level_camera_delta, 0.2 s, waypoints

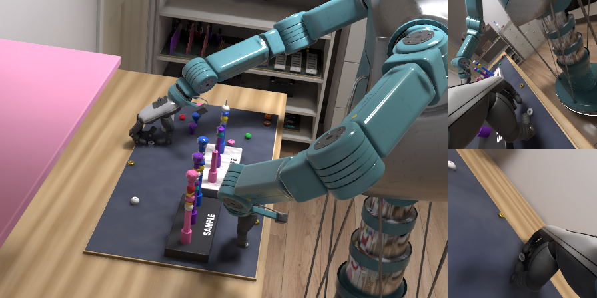R -90 935 1647, -4 100 -1, -98 -4 -18, 14, tips 17 26 106, 17 67 107, 6 44 74. L 136 909 1252, 0 100 4, -17 4 -99, 14, tips 17 -26 107, 17 -67 108, 6 -44 74. Base. Camera 939, 5 49 87, 99 -10 0

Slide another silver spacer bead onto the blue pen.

R500501500500499500491t501505500i501492500m500500499 L499500500500499500501t500500500i500499500m500500499 B500500500
